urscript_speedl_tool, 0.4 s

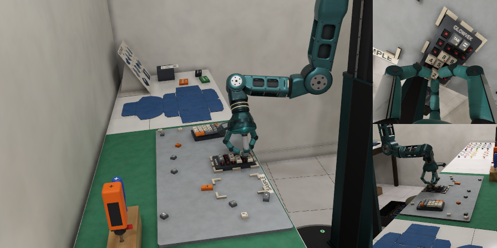R 140 617 1131, 0 100 0, -9 0 100, 17, tips 0 -17 136, 15 8 137, -14 8 137. Base. Camera 663, -4 39 92, 100 9 0

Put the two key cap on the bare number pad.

speedl(in_tool([0.000, 0.000, 0.019, 0.00, 0.00, 0.00]), a=5)
rq_move(252)
set_thumb([0.000, -0.005, 0.005])
set_index([0.007, 0.004, 0.007])
set_middle([-0.008, 0.004, 0.006])
set_base([0.000, 0.000, 0.000])
